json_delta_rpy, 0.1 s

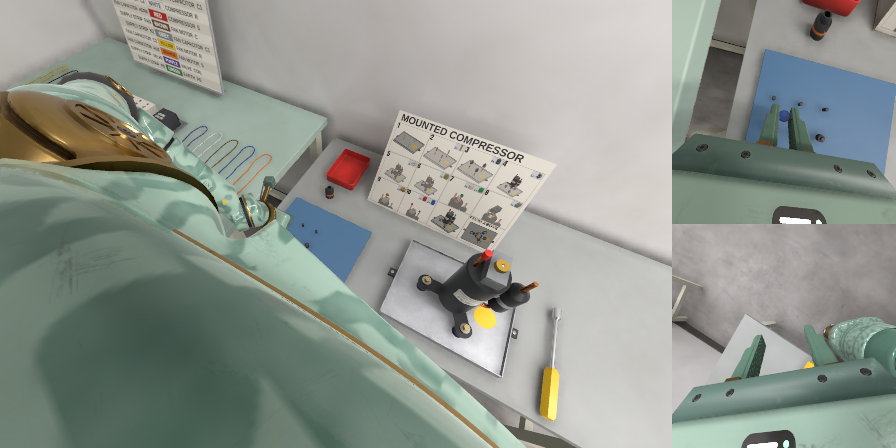R 327 -515 320, -19 -31 -93, -87 50 1, 55. L 275 450 78, 51 14 -85, 26 -97 0, 14. Base. Head 44 59. Camera 75 47 749, 37 36 -86, 69 -72 0

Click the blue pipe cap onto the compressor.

{"left": {"grip": 0.00}}
